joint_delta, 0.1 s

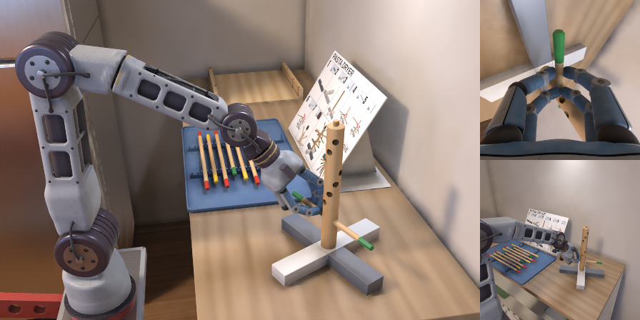R joints 8 -4 122 -8 23 -22, 823 -88 112, 62 -14 -77, 76 38 53, 7, tips 18 -12 146, 18 11 146, -18 6 144, -18 -6 144. Torso joints 119. Camera 568 -958 722, 10 87 -48, 99 -13 -4

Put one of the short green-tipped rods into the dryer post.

R501499500501501498499t500499500i500501500m500501500r500499500
